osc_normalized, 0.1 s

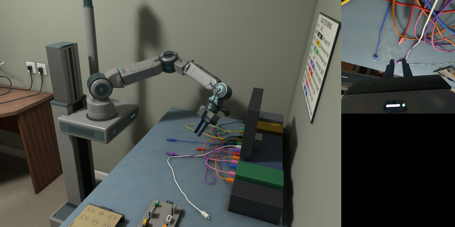R 582 11 96, -37 -34 -86, 70 -72 -2, 21. Base. Camera 838 -1073 710, -31 85 -43, 93 36 3

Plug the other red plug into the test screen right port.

[-0.026, -0.003, -0.018, -0.002, 0.002, -0.172, 0.62, 0.000, 0.000, 0.000]
